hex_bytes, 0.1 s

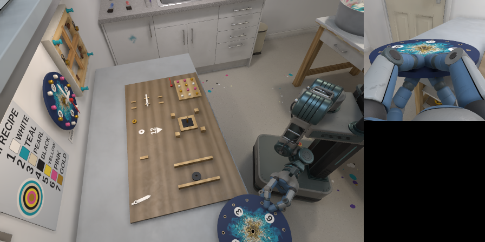R 274 784 214, -68 7 -73, -48 70 52, 9, tips 0 -10 155, 11 0 156, 0 18 152, -19 0 153. Base. Camera 839, -5 77 63, 100 6 0

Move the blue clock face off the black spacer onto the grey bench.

7E78098187DC7DB803FFF800800800800800800800800800800800800800800800
